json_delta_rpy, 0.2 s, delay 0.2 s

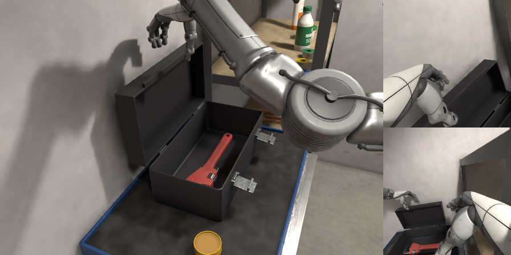R 545 -196 1423, 33 66 -68, 94 -31 15, 104, tips 9 -10 133, 25 112 135, 7 113 135, -11 113 131. L 845 87 1349, 21 -13 -97, -94 25 -24, 77, tips 11 -4 134, 25 -97 136, 7 -98 136, -11 -98 131. Camera 457 781 1624, 38 -74 -55, -90 -42 -5

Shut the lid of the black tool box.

{"left": {"position": {"x": 5.8, "y": -0.6, "z": -13.7}, "rotation": {"roll": 0.1, "pitch": -0.4, "yaw": 0.0}, "grip": 0.64, "thumb": {"thumb_x": 0.9, "thumb_y": -6.8, "thumb_z": 0.0}, "index": {"index_x": 0.0, "index_y": 5.2, "index_z": -1.0}, "middle": {"middle_x": 0.0, "middle_y": 5.7, "middle_z": -0.1}, "ring": {"ring_x": 0.0, "ring_y": 5.7, "ring_z": 0.0}}}
